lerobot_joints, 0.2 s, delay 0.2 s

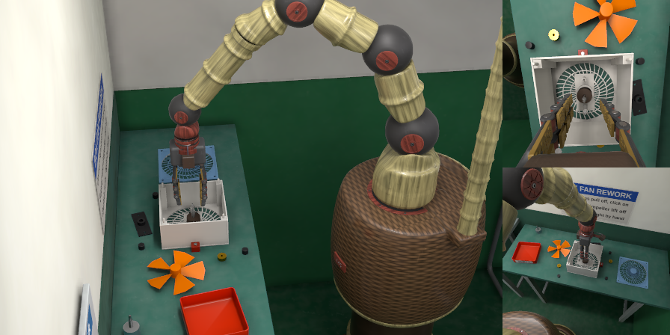R joints 32 21 32 90 1 37 -107, 514 -297 104, 0 1 -100, 96 -27 0, 51. Torso joints 250. Base. Camera 962 1227 1344, -31 -75 -59, -92 38 0
{"j1.pos": 31.9, "j2.pos": 21.2, "j3.pos": 32.0, "j4.pos": 90.2, "j5.pos": 0.7, "j6.pos": 36.7, "j7.pos": -106.8, "grip.pos": 39, "t1.pos": 249.9, "forward.pos": 0.0, "left.pos": 0.0, "turn_left.pos": 0.0}

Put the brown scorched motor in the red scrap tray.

{"j1.pos": 32.0, "j2.pos": 22.0, "j3.pos": 30.6, "j4.pos": 91.7, "j5.pos": 0.6, "j6.pos": 36.0, "j7.pos": -106.8, "grip.pos": 39, "t1.pos": 250.0, "forward.pos": -0.1, "left.pos": 0.0, "turn_left.pos": 0.0}
